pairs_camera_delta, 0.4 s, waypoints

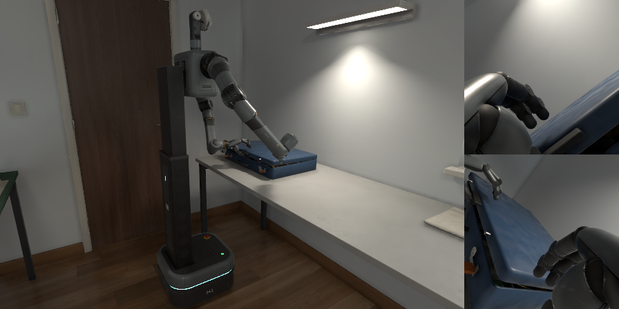R 268 18 1496, 3 76 65, 8 -65 76, 39, tips 17 19 123, 26 75 125, 6 75 124, -15 75 121. L 95 -29 1812, 71 57 41, -62 79 -3, 52, tips 16 -12 124, 27 -80 125, 6 -81 124, -16 -80 121. Base. Camera 561, 0 -97 -26

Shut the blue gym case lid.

R: position x=+0 y=+0 z=+0 rotation rx=+0.0 ry=+0.4 rz=+0.1 grip=+1 thumb thumb_x=+0 thumb_y=+0 thumb_z=+0 index index_x=+0 index_y=+0 index_z=+0 middle middle_x=+0 middle_y=+0 middle_z=+0 ring ring_x=+0 ring_y=+0 ring_z=+0 | L: position x=+0 y=+9 z=+3 rotation rx=+0.3 ry=-0.2 rz=+0.2 grip=-4 thumb thumb_x=-1 thumb_y=-4 thumb_z=+0 index index_x=+0 index_y=+0 index_z=+0 middle middle_x=+0 middle_y=+0 middle_z=+0 ring ring_x=+0 ring_y=+0 ring_z=+0 | base forward=+0 left=+0 turn_left=+0.0
